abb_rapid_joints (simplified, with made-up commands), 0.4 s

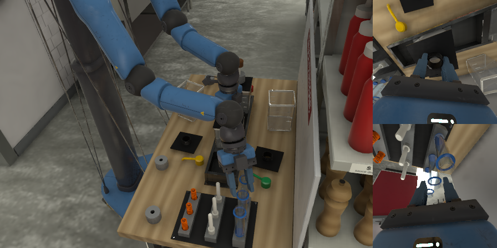R joints 21 22 73 -16 -76 41, 585 -471 175, 21 -37 -91, 87 50 0, 41. L joints -41 33 56 0 -89 11, 494 -144 163, 1 0 -100, 50 87 0, 37. Torso joints 826. Base. Camera 656 -1042 920, -26 71 -65, 96 26 -10
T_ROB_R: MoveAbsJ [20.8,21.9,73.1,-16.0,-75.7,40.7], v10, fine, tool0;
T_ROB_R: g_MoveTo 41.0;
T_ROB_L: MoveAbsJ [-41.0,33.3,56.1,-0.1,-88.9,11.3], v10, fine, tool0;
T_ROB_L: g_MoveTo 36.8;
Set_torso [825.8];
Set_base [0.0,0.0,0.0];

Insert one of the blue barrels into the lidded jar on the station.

T_ROB_R: MoveAbsJ [20.8,22.0,72.8,-16.0,-75.6,40.8], v10, fine, tool0;
T_ROB_R: g_MoveTo 13.0;
T_ROB_L: MoveAbsJ [-41.1,33.3,56.0,-0.2,-88.8,11.3], v10, fine, tool0;
T_ROB_L: g_MoveTo 23.4;
Set_base [0.1,0.0,0.0];
